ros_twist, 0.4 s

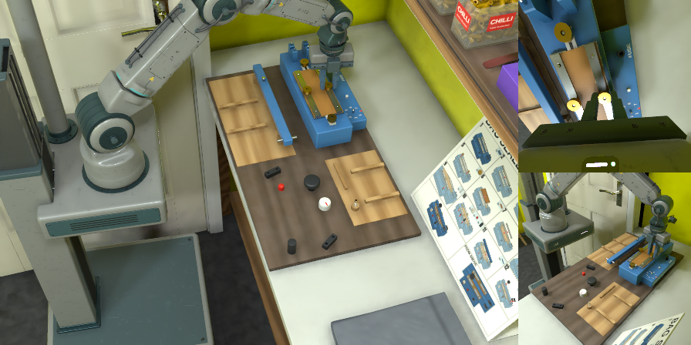R 642 177 105, 0 0 -100, 100 -7 0, 22. Camera 217 -1179 1383, 11 64 -76, 98 -17 0

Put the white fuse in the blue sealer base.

twist: {linear: {x: 0.000, y: -0.003, z: 0.010}, angular: {x: 0.00, y: 0.00, z: 0.01}}
gripper: {position: 0.037}
